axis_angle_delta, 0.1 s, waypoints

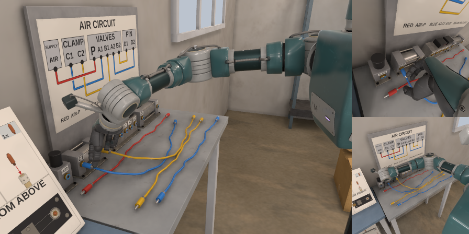R 654 -2 75, 22 18 -96, 42 -90 -7, 23, tips 15 28 124, 24 65 125, 6 65 125, -10 40 66, -21 39 60. Base. Camera 356 611 454, 12 -92 -37, -99 -12 0

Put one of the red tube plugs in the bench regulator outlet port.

position: 0.1 0.2 -0.1; rotation: -0.22 0.03 0.97 5.2; gripper: 2.3; thumb: 0.0 0.0 0.0; index: 0.0 -0.1 0.0; middle: 0.0 0.0 0.0; ring: 0.0 0.0 0.0; little: 0.0 0.0 0.0
base: 0.0 0.0 0.0
